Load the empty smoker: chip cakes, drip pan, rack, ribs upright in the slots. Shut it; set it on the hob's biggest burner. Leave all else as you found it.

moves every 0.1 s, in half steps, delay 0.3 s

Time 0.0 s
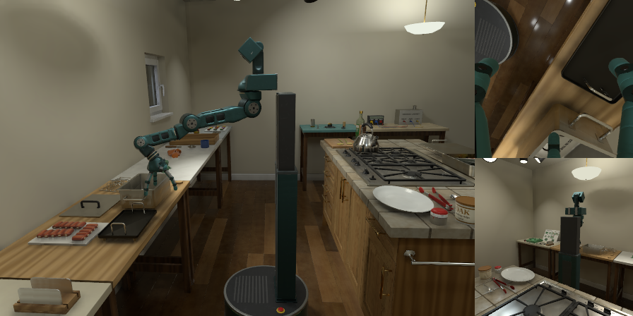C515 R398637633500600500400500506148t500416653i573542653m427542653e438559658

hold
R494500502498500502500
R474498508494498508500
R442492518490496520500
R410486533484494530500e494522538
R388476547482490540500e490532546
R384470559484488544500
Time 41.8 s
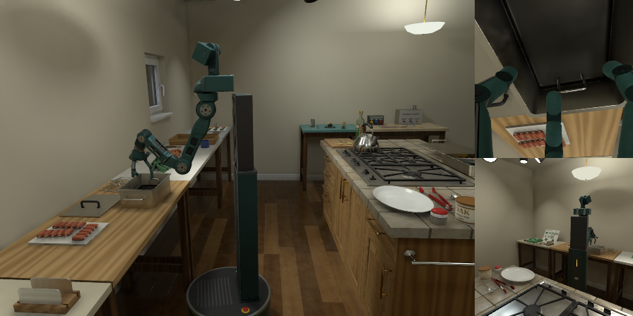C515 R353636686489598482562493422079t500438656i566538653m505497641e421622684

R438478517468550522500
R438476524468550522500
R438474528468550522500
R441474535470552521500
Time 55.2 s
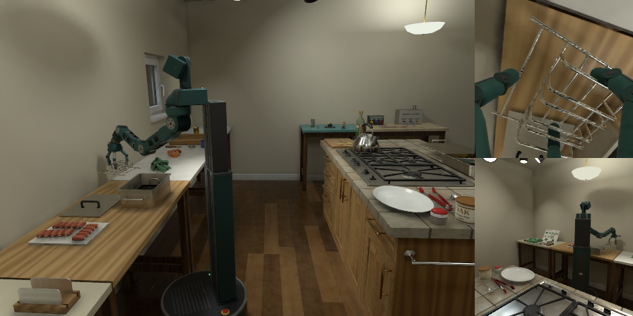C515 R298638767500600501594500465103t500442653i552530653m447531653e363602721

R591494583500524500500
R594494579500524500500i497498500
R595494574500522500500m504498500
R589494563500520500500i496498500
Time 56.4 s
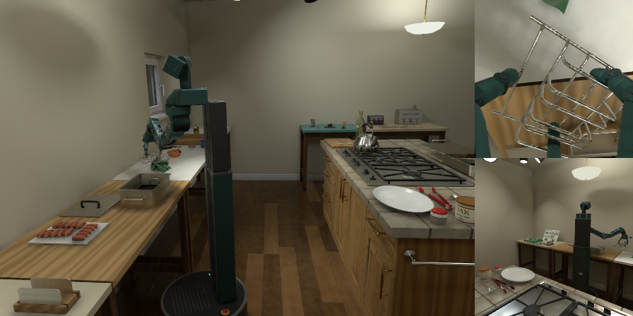C515 R344633807500600500574500432101t500442653i551530652m449530652e385599741

hold
Ri495497501
B499500501
B498500502
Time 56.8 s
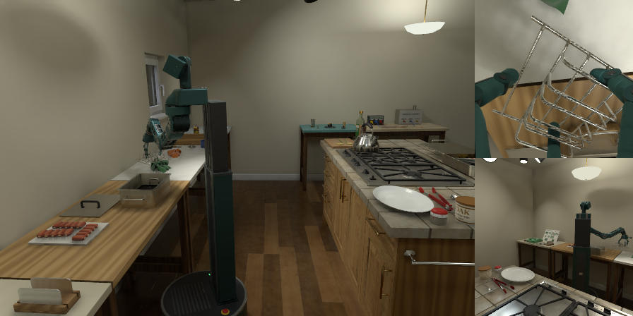C515 R343633807500600500573500432101t500442653i551530652m449529652e385600741

B497500503
Ri495497500m505497500 B496500503
B496500503
B495500504
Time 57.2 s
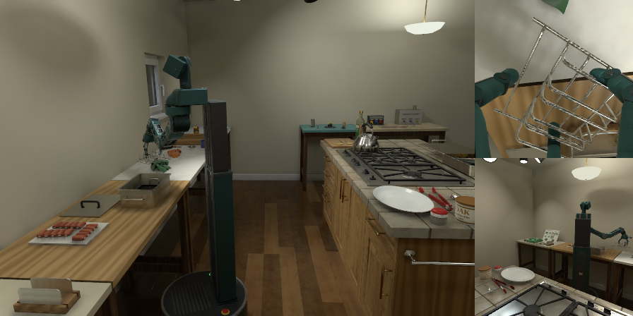C515 R343633806500600500574500432101t500442653i551529653m449529652e386600740

B495500505
B494500505
B494500505
B493500506
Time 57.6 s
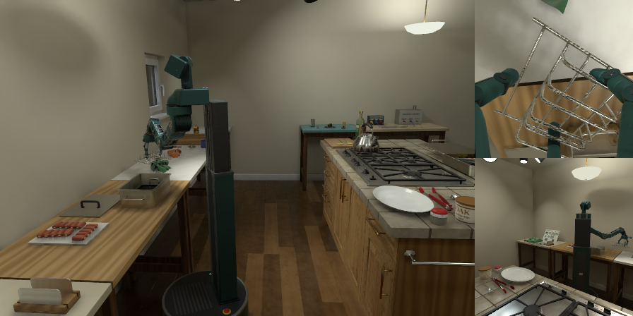C515 R344633806500600500574500433101t500442653i551529652m449529652e387600741

B492500507
B491500507
B491500507
B491500507
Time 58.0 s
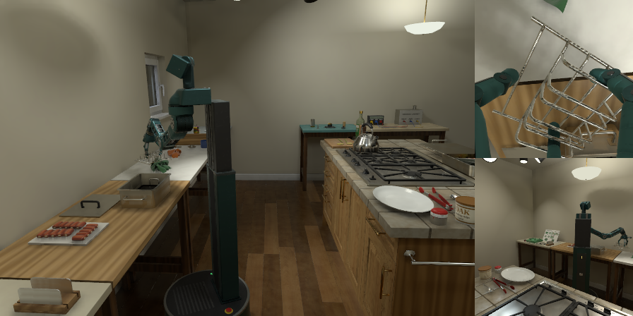C515 R344633805500600500575500434100t500442653i551529652m449529652e388600740

B491500508
B490500508
B490500509
Rm505497501 B490500509
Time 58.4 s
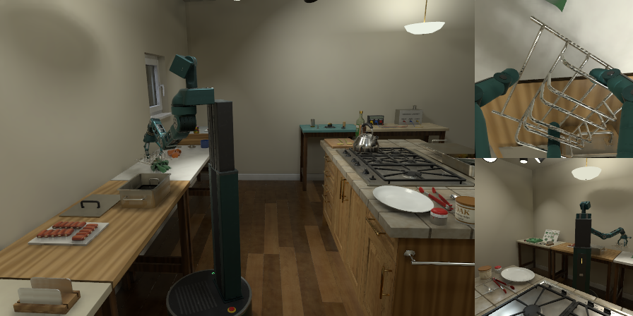C515 R345633805500600500577500436100t500442653i551529652m449529652e390600741

B489500509
B489500509
Ri495497500 B489500509
B489500509
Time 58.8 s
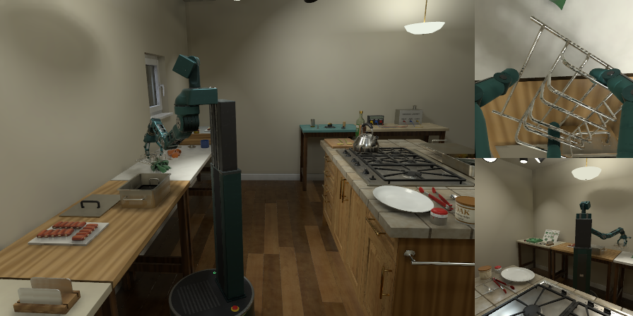C515 R346633803500600500578500438101t500442653i551529652m449529652e393600740

B488500509
B488500510
Rm506497500 B489500510
B489500510
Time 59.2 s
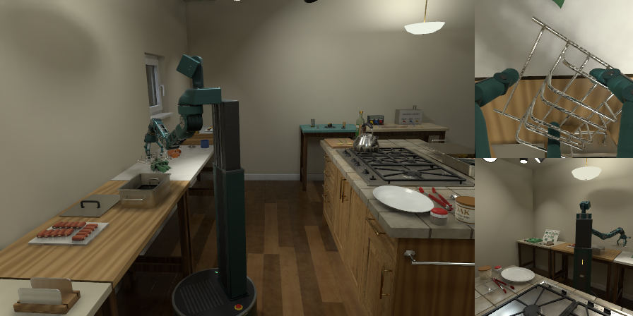C515 R347633802500600500580500440101t500441653i551529652m449529653e396600741

B489500509
B488500509
B489500509
B489500509
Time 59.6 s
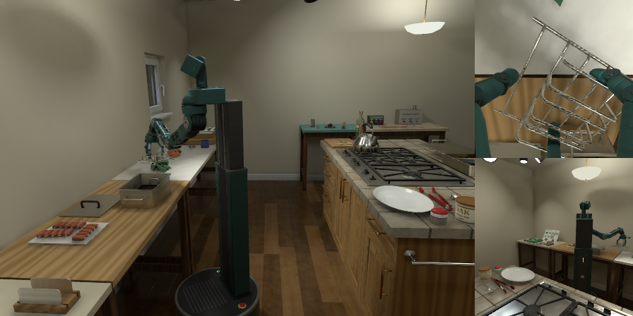C515 R349633801500600500581500442100t500441653i551529652m449529653e398600741

B489500509
B489500509
B490500509
Ri495497501 B491500508
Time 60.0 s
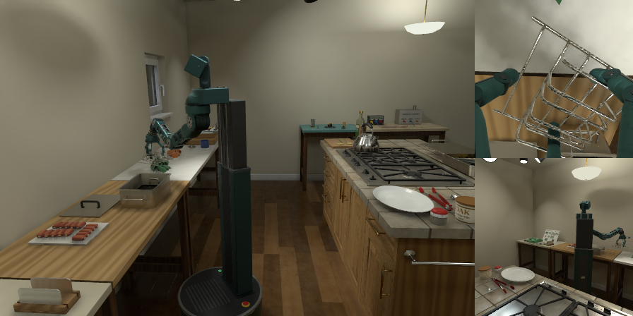C515 R350633800500600500583500444100t500441653i551529652m449529653e401600741

B491500508
B491500507
B491500507
B492500506
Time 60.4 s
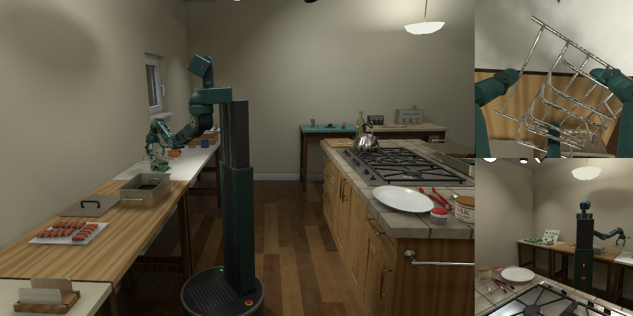C515 R351633799500600500584500446100t500441653i551529652m449529653e404600742

B493500506
Rm505497500 B493500506
Ri494496500 B493500506
B494500505
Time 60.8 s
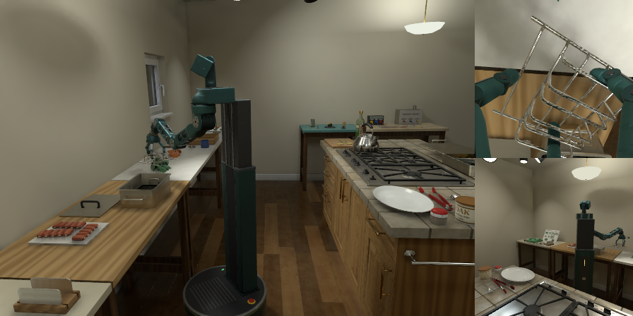C515 R352633799500600500585500448101t500441653i551530653m449529653e406600742

B495500504
B496500503
B496500503
B497500503
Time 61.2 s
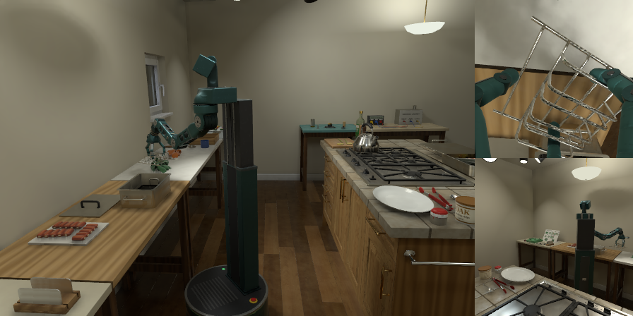C515 R353633798500600500586500449100t500441653i551529652m449529652e408600742

hold
B498500501
hold
hold
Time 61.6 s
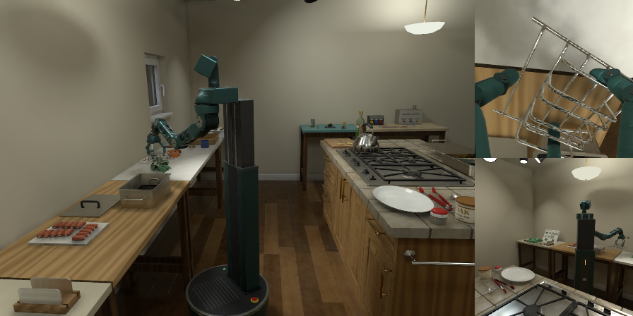C515 R353633798500600500587500450100t500441653i551529652m449529652e409600742

B500500501
hold
Rm506497500 B498500502
B497500502
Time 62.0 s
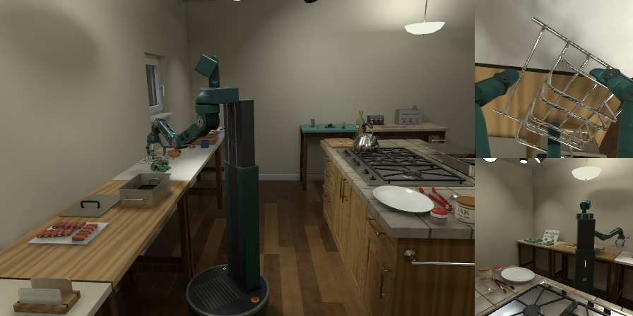C515 R353633798500600500587500450100t500441653i551529652m449529652e409600743

B496500503
B496500504
B495500504
B494500505
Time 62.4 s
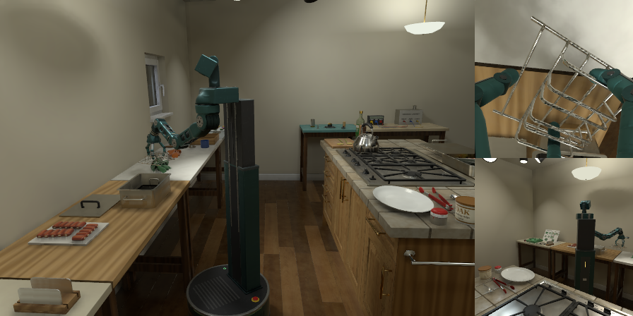C515 R353633797500600500587500451100t500441653i551529652m449529652e409600743

B494500505
B493500506
B493500506
B492500507
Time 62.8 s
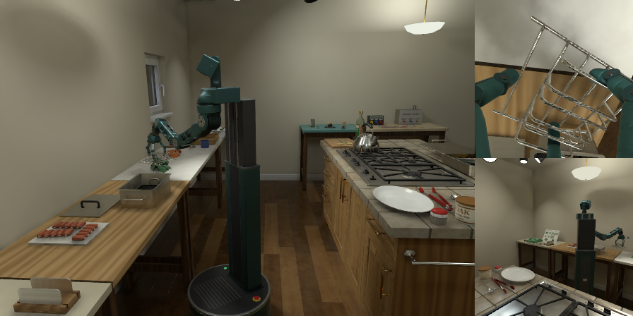C515 R354633797500600500588500452100t500441653i551529652m450529652e411600743

B491500507
B490500508
B490500508
B490500509
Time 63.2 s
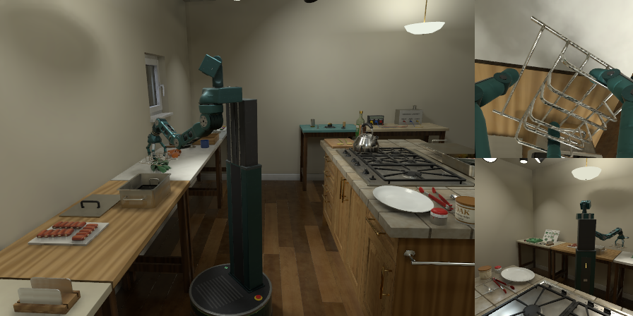C515 R355633796500600500588500453100t500441653i551529652m450529652e412600743

B490500508
B490500509
B489500509
B489500510
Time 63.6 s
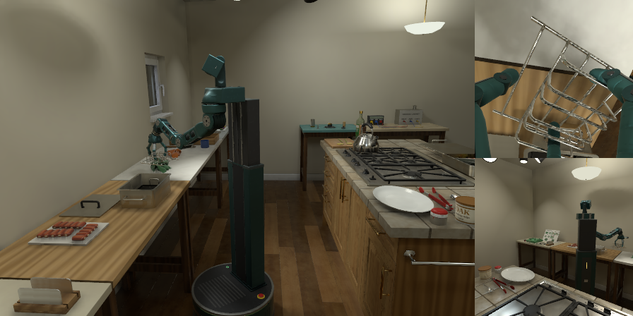C515 R356633796500600500589500455100t500441653i551529652m450529652e415600744

B489500509
B489500509
B488500509
B488500510
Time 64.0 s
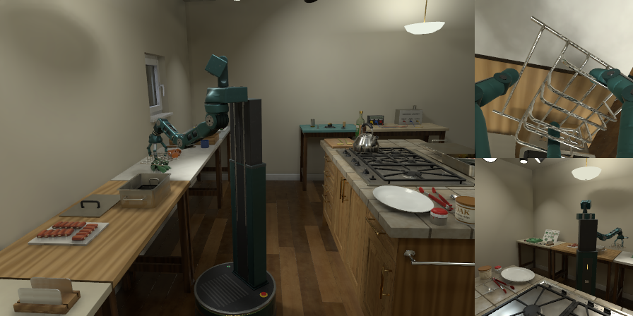C515 R357633795500600500591500458100t500441653i551529652m450529652e417600745

B489500510
B489500510
B489500509
B489500509
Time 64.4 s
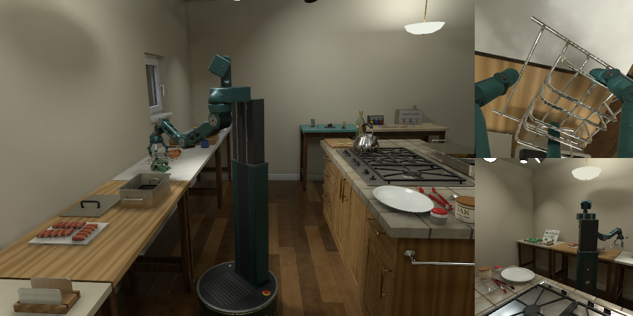C515 R359633794500600500592500460100t500441653i551529652m450529652e420600745

Rm505497500 B489500509
B490500509
B490500508
B491500507
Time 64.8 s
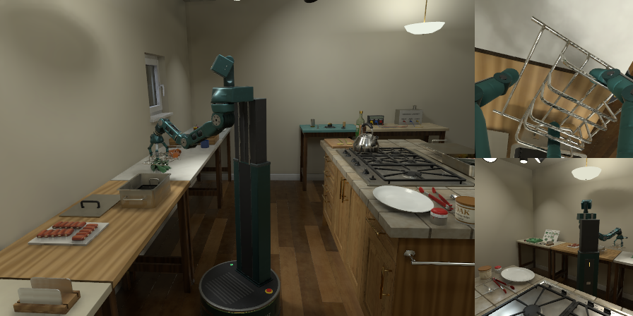C515 R360633793500600500593500463100t500441653i551529652m450529652e423600746

B491500507
B491500507
B491500507
B493500506
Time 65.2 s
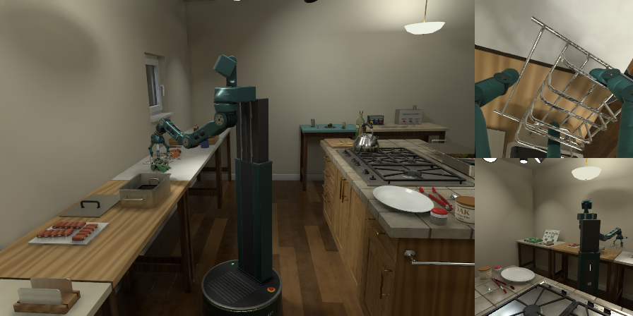C515 R361633793500600500594500465100t500441653i550529652m449529652e425600747

Ri495497500 B494500506
B494500505
B494500505
B495500504
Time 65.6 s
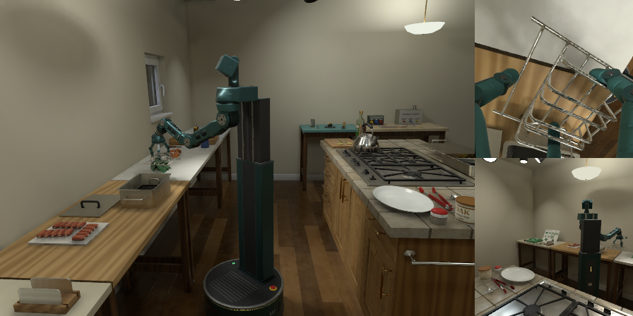C515 R362633792500600500594500467100t500441653i550529652m449529652e427600748

Rm505497501 B496500503
B497500502
B497500502
hold
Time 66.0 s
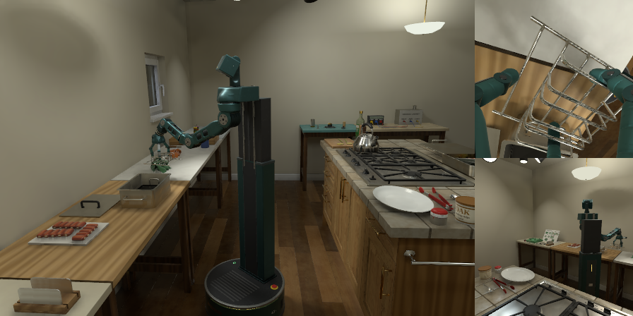C515 R363633792500600500595500468100t500441653i550529652m449529652e428600748

B499500501
B497500502
B489500509
Rm506496500 B479500517
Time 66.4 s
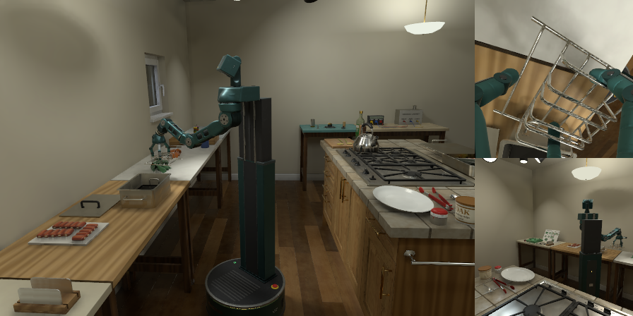C515 R363633791500600500595500469101t500441653i550529652m449529653e429600749

B477499520
B486500513
hold
hold
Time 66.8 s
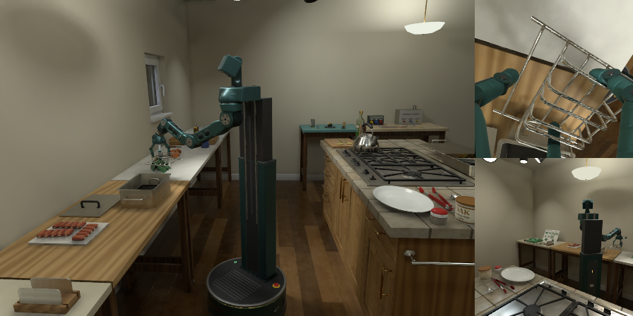C515 R364633791500600500596500471101t500441653i550529652m449529653e431600750

hold
hold
hold
hold
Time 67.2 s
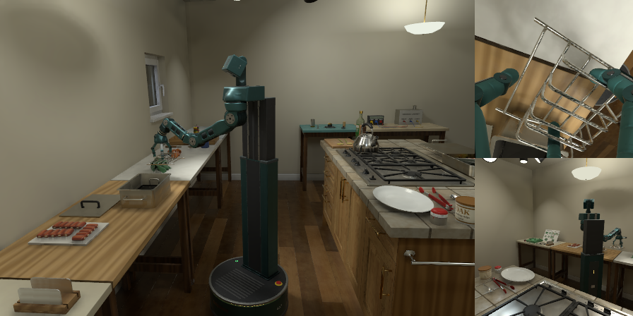C515 R366633791500600500596500473100t500441653i551529652m449529653e433600751

hold
Rm506497500
hold
hold
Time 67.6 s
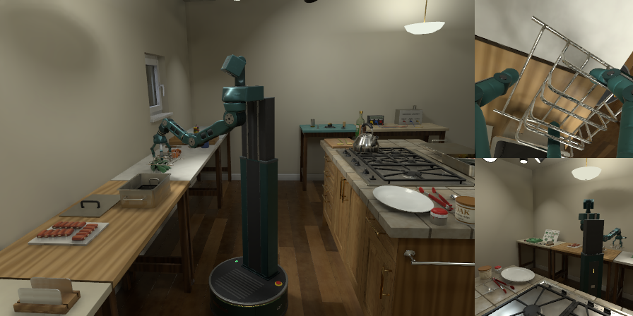C515 R366633791500600500596500473100t500441653i551529652m450529653e433600750

Ri495497501
R501498496500498500500
R494498478500490500500
R485498455500480500500
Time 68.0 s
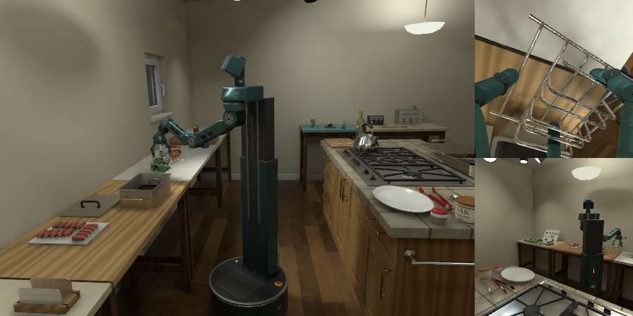C515 R366633790500600500596500473100t500441653i551529652m450529652e433600750

R477498432500468500500i494496500m505497500
R472498412500458500500
R471496395500450500500
R471494384500444500500m505497500
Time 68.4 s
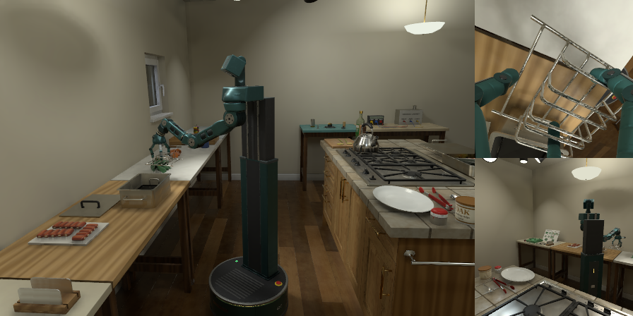C515 R364633786500600500598500480101t500441653i551530653m450529652e433601749

R474496381498442499500
R479496380499440498500m505497500
R485496382499440498500
R487494382500442500500
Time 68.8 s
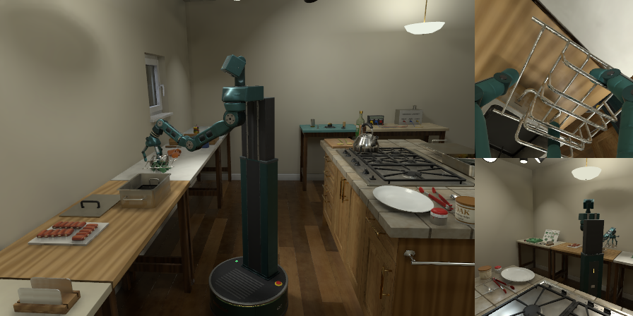C515 R358632765500600501599500514100t500441653i551529652m450529652e429603741

R490496385498442499500
R494496386498442499500
R499494388498442499500
R502496387500442500500
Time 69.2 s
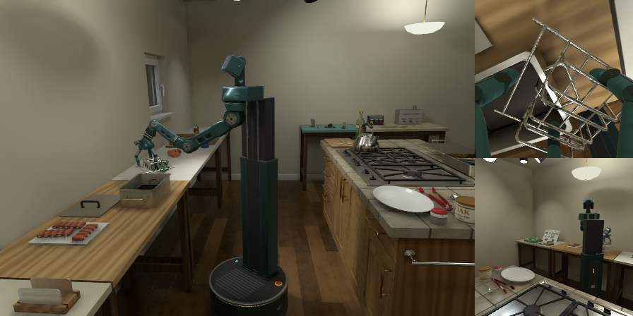C515 R354632741500600501584500554100t500441653i551529652m450529652e425603731

R505496389500442500500
R509494392498444499500m505497500
R511494406499450498500
R511496420501458498500
